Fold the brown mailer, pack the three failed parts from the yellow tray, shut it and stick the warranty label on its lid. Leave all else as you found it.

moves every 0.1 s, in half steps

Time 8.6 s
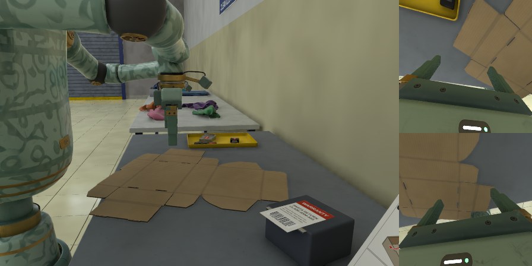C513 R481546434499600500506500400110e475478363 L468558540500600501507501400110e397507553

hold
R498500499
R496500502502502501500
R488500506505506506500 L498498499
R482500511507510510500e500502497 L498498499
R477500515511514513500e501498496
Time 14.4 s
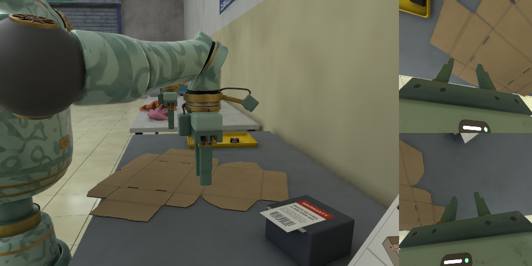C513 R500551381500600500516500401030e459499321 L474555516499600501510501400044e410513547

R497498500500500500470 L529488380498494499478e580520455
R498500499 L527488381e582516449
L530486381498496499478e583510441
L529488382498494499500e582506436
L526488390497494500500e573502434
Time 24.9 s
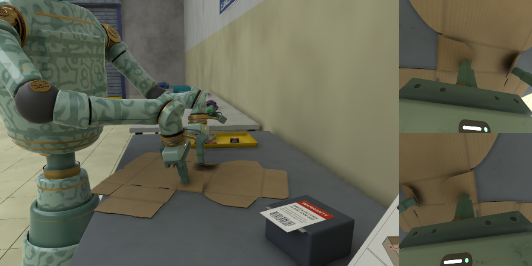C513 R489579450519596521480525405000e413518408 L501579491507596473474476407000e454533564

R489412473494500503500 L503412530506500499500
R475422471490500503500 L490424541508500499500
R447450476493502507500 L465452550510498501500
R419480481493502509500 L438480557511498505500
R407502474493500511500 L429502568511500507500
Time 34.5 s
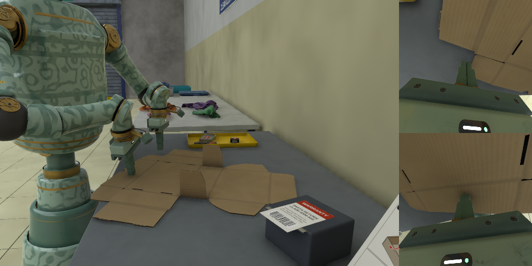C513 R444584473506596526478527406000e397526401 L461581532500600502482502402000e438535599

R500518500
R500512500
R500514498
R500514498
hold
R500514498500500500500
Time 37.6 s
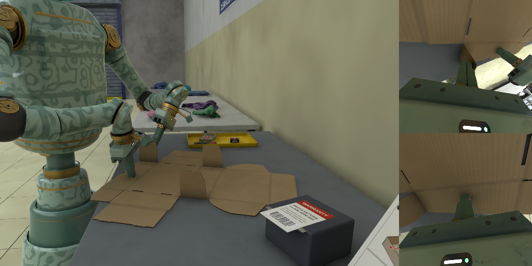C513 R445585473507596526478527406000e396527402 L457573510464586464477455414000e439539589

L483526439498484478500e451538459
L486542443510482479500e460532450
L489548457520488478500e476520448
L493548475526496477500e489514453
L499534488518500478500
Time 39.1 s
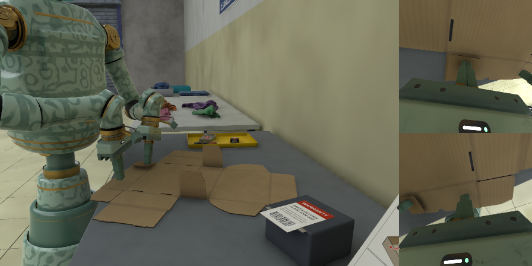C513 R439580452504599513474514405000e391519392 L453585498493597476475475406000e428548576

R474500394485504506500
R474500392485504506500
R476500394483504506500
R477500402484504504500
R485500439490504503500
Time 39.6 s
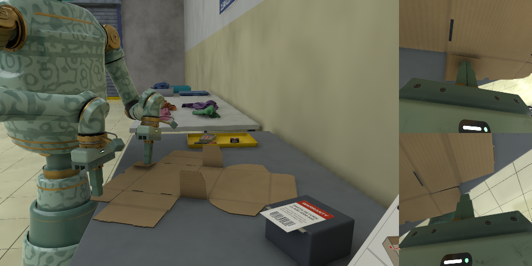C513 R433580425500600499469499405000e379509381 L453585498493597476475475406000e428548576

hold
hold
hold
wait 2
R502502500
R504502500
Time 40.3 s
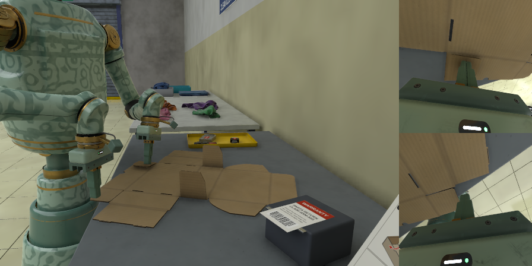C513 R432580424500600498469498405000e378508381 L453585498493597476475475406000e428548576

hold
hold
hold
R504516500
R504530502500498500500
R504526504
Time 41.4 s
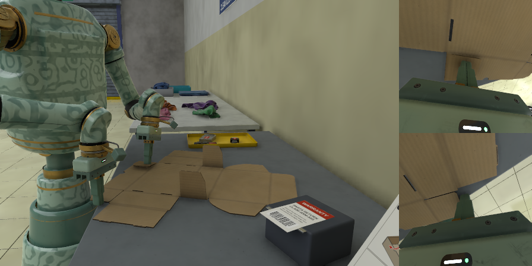C513 R434586426500600498470498405000e379512383 L453585498493597476475475406000e428548576

R505506511
R506504519
R506504519
L500516500
hold
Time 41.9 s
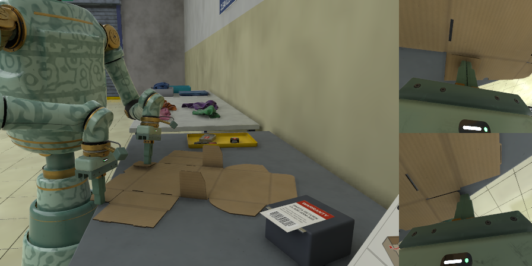C513 R434586427499600497470497405000e381513384 L453585498494597476475475406000e428548576

hold
R503498510509502513500
R503490510519502528500
R506482513525500529500
R506474515529500525500
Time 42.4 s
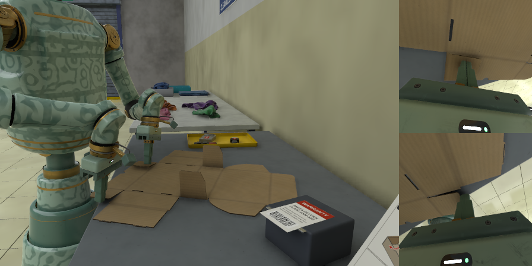C513 R434584428481598509470503405000e385511385 L454585498494597476476476406000e428548576

R506468521534498520500 L500516500
R509464527538496512500
R512462539538494502500
R515464545536494496500
R512478535524496495500
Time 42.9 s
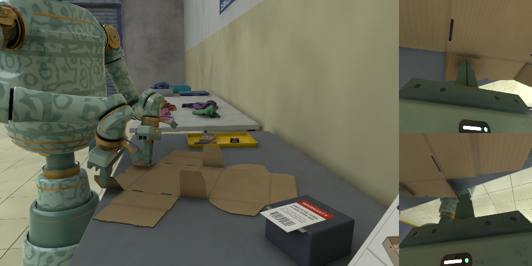C513 R436574435474589537475530408000e387509384 L454585498494597476476475406000e428548576

R505494511508500497500
hold
hold
hold
hold
R509490527513500493500e492512505
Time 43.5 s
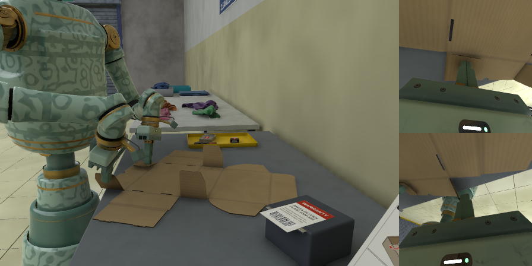C513 R436574436475589539475533409000e386509384 L454585498494597476476475406000e428548576

R516484557524500483500
R517494567520504478500
R517510565507510475500
R517528563492516479500
R516542557479518488500
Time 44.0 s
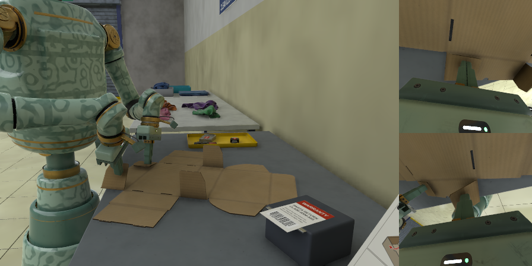C513 R441576454496589545475543413000e383516387 L454585498494597476476475406000e428547576

R513550543471512491500
R509548527469502491500
R505534511475498491500
R502518504483500488500
R502512500
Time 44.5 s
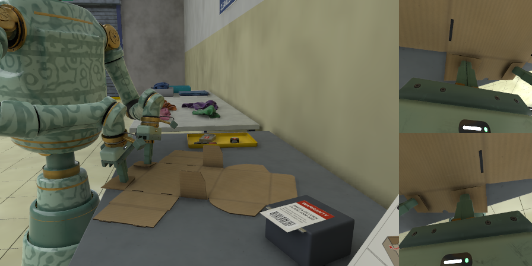C513 R442584459506597524476525406000e389522394 L454585498494597476476475406000e428547576

R502512500
hold
R502506498 L498510500
R497472492500498500500 L498476504
R492434485498500500500 L497434512504502500500
R487412477494500501500 L501408524506500497500
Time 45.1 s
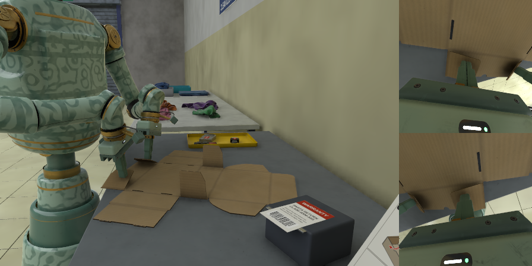C513 R442577457506597523476524406000e389519391 L454578499494597477475477406000e431546576

R481418474490500503500 L501416528508504497513
R460458486489500507500 L510456501503524494500e539482488
R438502503487498509500 L520498466497546490518e504504461
R426522508485498512500 L521516449493556487500e491510453
R428526506485500510500 L520518447492558485513e493508456
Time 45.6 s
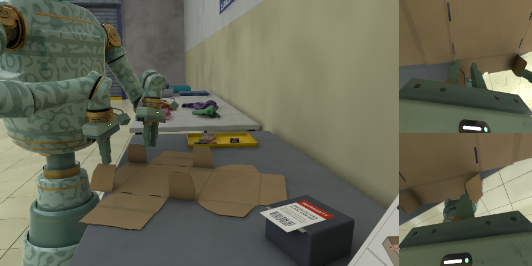C513 R429569455500599512475512404000e390514388 L457569496496598478448479417025e438544571

R447532494482500504500 L523518449492556485500e498502460
R466536480480500498500 L523518449490556485513e504498463
R484522482486500498500 L521518449490556485500e509496469
R495508492 L521518449490558485513e513494468
L523518449490558485500
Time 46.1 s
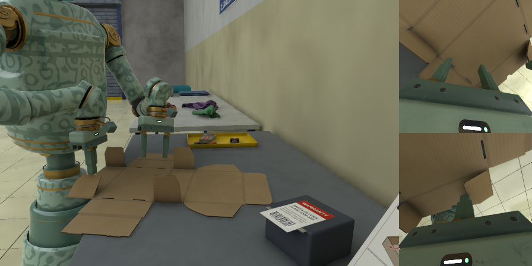C513 R421576453500600499475499403000e388516389 L463574482495596474411484458064e440543560

L521518449490556485513
L520518447490556483500
L521518449490556485512
L521518449490556485500
L519518454492552485500
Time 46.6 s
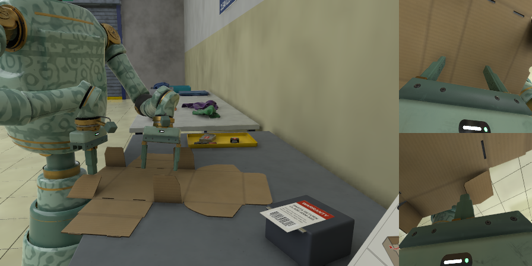C513 R421576453500600499475499403000e388516389 L468580467492595469401495511089e445539550

L513520472495532490500
L505522491
L500520500
L500516502
L500514500
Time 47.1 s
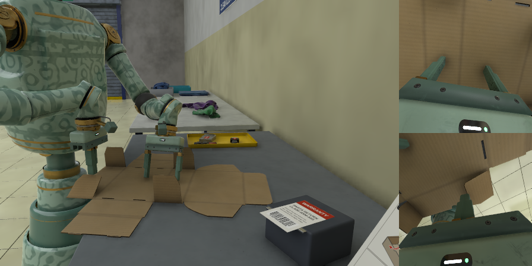C513 R421576453500600499475499403000e388516389 L470586464491594468403500525089e446538547

L500512500
L498512500500500500500
hold
hold
hold
R500496500
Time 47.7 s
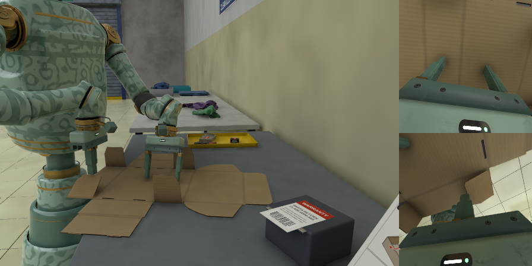C513 R421575453500600499475499403000e388516389 L470586464492594468403500525089e446538547

R500480500 L498510500
R500462500 L500508502
R502454500 L512506503500502500500
R502454500 L525506503500506500500
R504462498500500502500 L533508506500506500500
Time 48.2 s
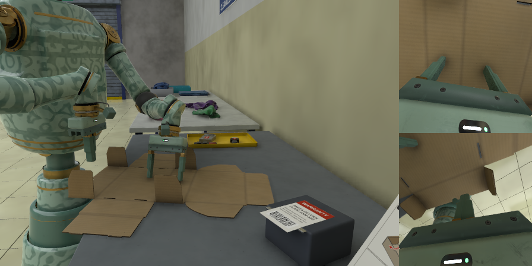C513 R421565453500600499475499403000e391511387 L473586464490594468404500528089e447537547

R508470495 L533508506502506500500
R506484495 L533508508502506500500
R504496500500498500500 L535508508500504500500
L535508508502504500500
R500500500 L535508508502506500500
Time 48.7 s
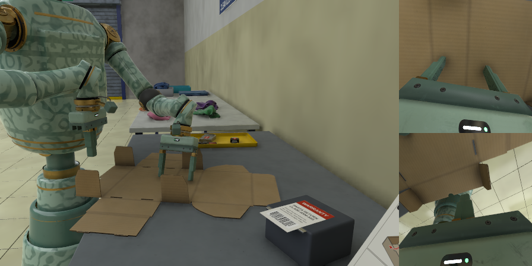C513 R422562452500600499476499403000e393509386 L481585465489594469406500533089e451533545

L535508506502506500500
L533508506502504500500
R502500500 L533508508502504500500
L533508508500504500500
L523508508
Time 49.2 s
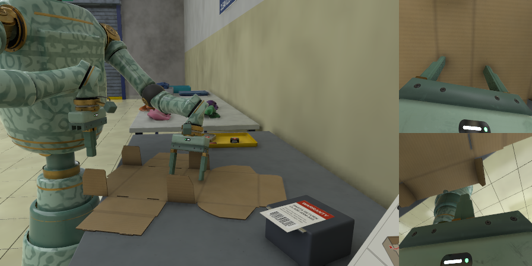C513 R422562452500600499476499403000e393509386 L489585466487594469407500538089e454529542

hold
L505508506502500500500
hold
L502508504
R498500498 L498502500
R489504489500498500500 L483490494502498500500
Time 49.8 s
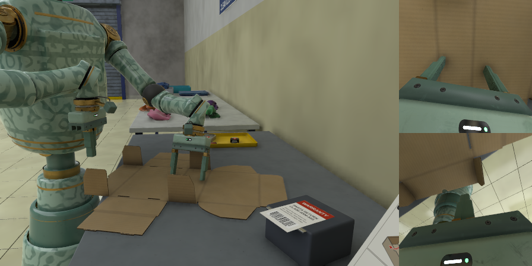C513 R421562452500600499476499403000e393509386 L489585466487594469407499538089e455529542

R478506478500496500500 L462478484500496500500
R473506475500496500500 L437478475500490500500
R473506477500496500500 L416488469500482500500
R478510478500496500500 L408494468500480500500
R482514480500496500500 L412500469500482500500
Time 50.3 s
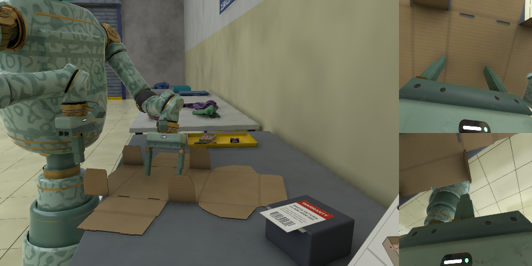C513 R415565445500600499480499402000e382507382 L469582459492594468403500525089e448535543

R486520483 L431512477500486500500
R491524487 L458520486500490502500
R495528490e476512503 L481518494
R497532492 L496516498
R497534492500498500500 L500514500
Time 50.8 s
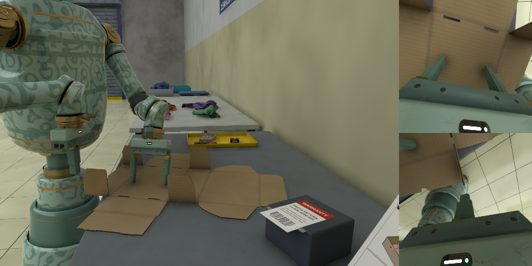C513 R413572442500600499481499402000e375509381 L462586456494594468402500519089e442538542

R499530492 L498516502
R500516496
hold
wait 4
R500498498
hold
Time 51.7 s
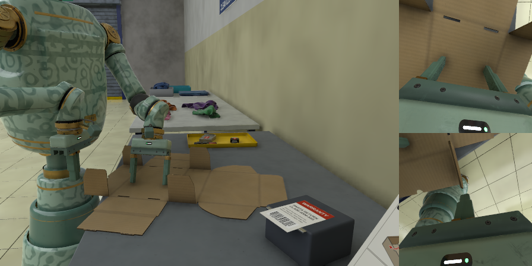C513 R413575441500600499482499402000e374510381 L462586456494594467402500519089e442538542

hold
R510500497 L498520502
R519502494 L498522502
R519502494
R519498494
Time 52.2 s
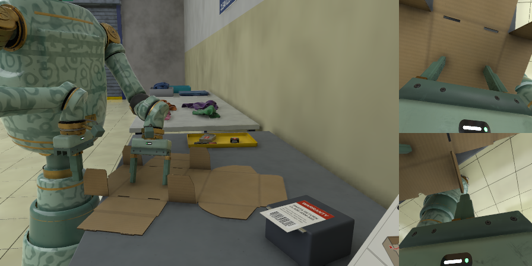C513 R416576440500600499482499402000e375510382 L462586456494594467402500519089e442538542

R523482493
R529468493
R543462491
R557466488
R567476485
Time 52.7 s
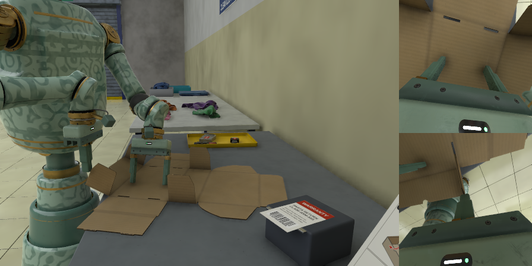C513 R424568439499600500482500402000e381507381 L462586456494594467402500519089e442538542

R571486484
R569498484
R565510485
R557520488
R547522489
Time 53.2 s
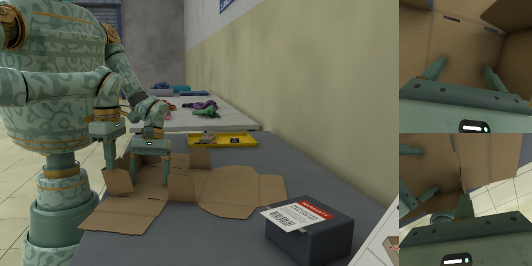C513 R441566436500600499482499402000e391507384 L462586456494594467402500519089e442538542

R529516493
R525508493
R551490488
R583474483
R601472481500502496500
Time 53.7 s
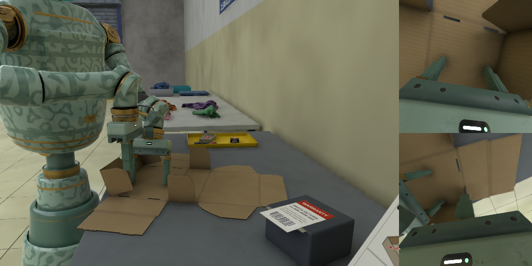C513 R455565433499600500482500402000e399506388 L462586456494594467402500519089e442538542

R604480481499500492500
R604490479497500488500
R606498478496500486500
R608502478496500484500
R604506478496500484500
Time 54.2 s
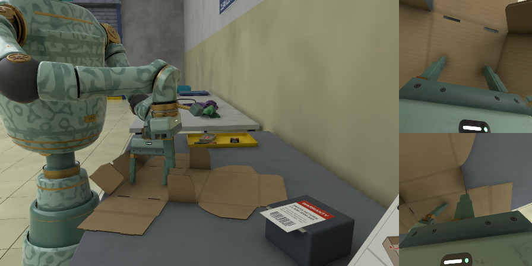C513 R483562428509600498481499402000e413505398 L462586456494594467402500519089e442538542

R592516480496500486500
R573532484497500488500
R549556489
R525568491
R509548493500500496500
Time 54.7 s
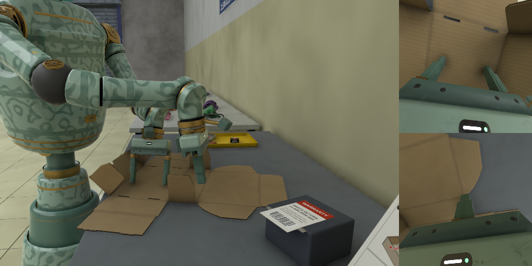C513 R500573424515599497481499402000e422508411 L462586456494594467402500519089e442538542

hold
hold
hold
R500502500
hold
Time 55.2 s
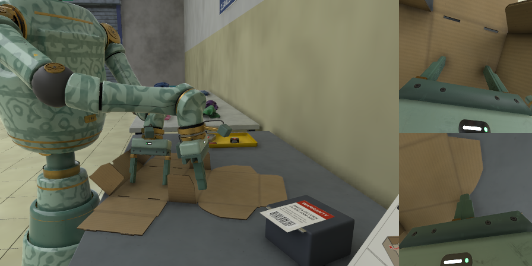C513 R501575424517598496481500402000e421510411 L462586456494594467402500519089e442538542

R494502501
R480502502
R472492503
R470476505500498496500
R464468506499498494500
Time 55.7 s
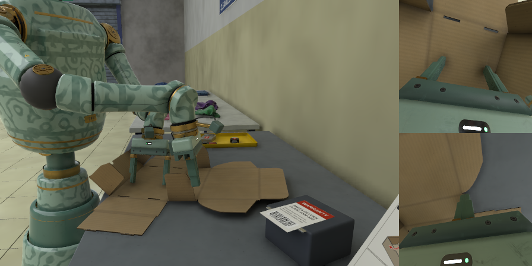C513 R496572425519598496482499402000e417510405 L462586456494594467402500519089e442538542

R453468509499500494500
R441476510500500496500
R435486511500500496500
R433496511500500496500
R435508511500500496500
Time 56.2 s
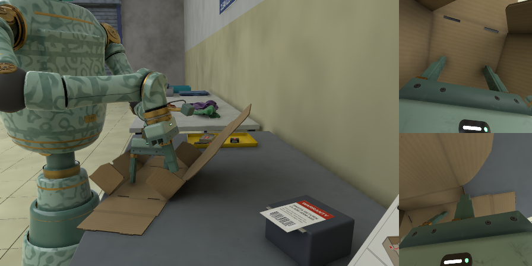C513 R481564428527596494481499402000e404510394 L461586456494594467402500519089e442538542

R441518511500500496500
R449524510500500498500
R462526506500500500500
R478524502502500500500
R490520499
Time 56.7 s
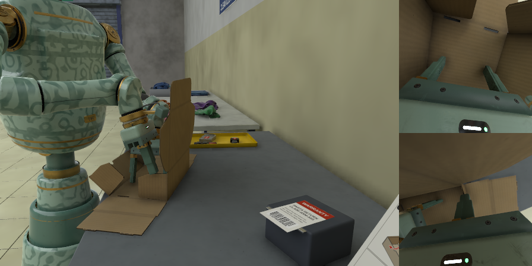C513 R469567430531595494481500402000e395512389 L461586456494594467402500519089e442538542

hold
hold
R504512498 L495486525513500493497e494506505
L489448549527498485493
L490416555530496481500
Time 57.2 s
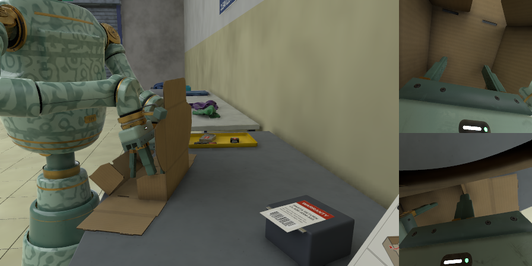C513 R468567430530595494481500402000e394512389 L460580461499597476402504519082e442539543

L490414559530498483500
L489422562526500483500e527484503
L487434568521500486497e567462527
L483456580515500492500e594442554
L478476591512500499500e594432572
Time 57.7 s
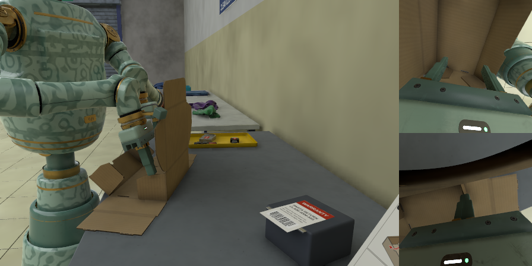C513 R468567430530595494481500402000e394512389 L456561479514599495403515519079e454531549

L474488597508498501500e575436578
L476498593504496502500e543460578
L487518562502486502500e506496556
L503534528502478502500
L528530503502486502500
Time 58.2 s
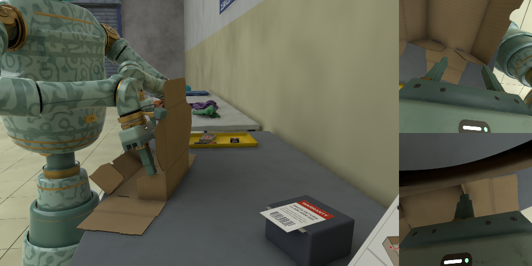C513 R468567430530595494481500402000e394512389 L452563497515599499402515509079e462525565

L547518493
L557510490
L563514489
L559524491e488516497
L549530493502500498500
